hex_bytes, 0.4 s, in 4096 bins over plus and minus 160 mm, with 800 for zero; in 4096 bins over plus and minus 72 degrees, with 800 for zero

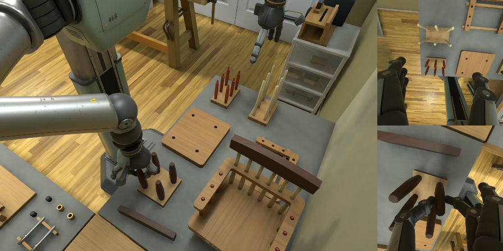R -150 707 360, 1 100 0, -98 1 19, 14, tips 0 -17 144, 23 80 144, 0 15 146, -23 80 144. L 248 506 728, 0 100 0, -54 0 -84, 126, tips 0 76 145, 23 -74 147, 0 -74 147, -23 -74 147. Base. Camera 823, 0 79 61, 100 0 0

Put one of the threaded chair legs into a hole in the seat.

7FF7F75A3800800800FFF800800800800800800800800800800800800800800800800800800000800800800800800800800800800800800800800800800
